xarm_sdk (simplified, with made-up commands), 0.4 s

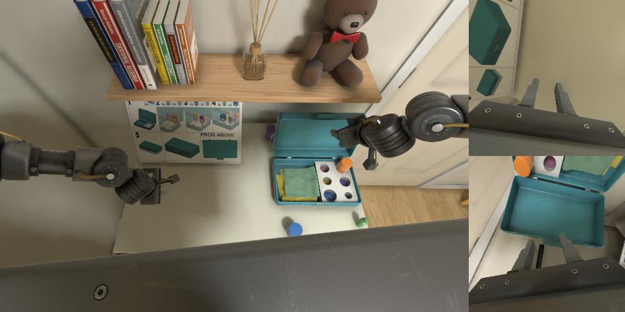R 492 -384 1064, 64 -7 -76, -20 94 -26, 49. L 436 221 886, 37 -4 -93, -93 7 -37, 32. Base. Head -6 60. Camera 116 -7 1619, 49 -5 -87, -10 -99 0
right.set_servo_cartesian([492.4, -384.1, 1064.0, -160.8, 36.3, -156.2])
right.set_gripper_position(376)
left.set_servo_cartesian([435.6, 221.2, 885.7, -158.3, -0.6, -94.3])
left.set_gripper_position(249)
base.move(0.0, 0.0, 0.0)
head.move(-5.8, 60.3)

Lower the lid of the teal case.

right.set_servo_cartesian([526.7, -369.6, 1065.8, -171.8, 46.1, -174.7])
base.move(0.1, 0.0, 0.0)
